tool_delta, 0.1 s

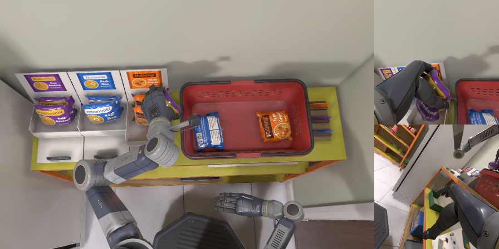R 164 1335 34, -49 87 8, -86 -50 12, 96, tips 16 -18 120, 21 111 121, 4 112 123, -12 112 119, -28 110 98. L -58 995 344, 22 89 40, 48 25 -84, 72, tips 16 8 124, 20 -77 126, 4 -81 125, -13 -75 122, -28 -75 109. Base. Camera 2061, 0 96 26, 100 0 0

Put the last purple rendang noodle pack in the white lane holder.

R500500500t499499500i500500500m500500500r500500500l500500500 L457471485509509489485t499496501i500502500m500500500r500502500l500501500 B500500500
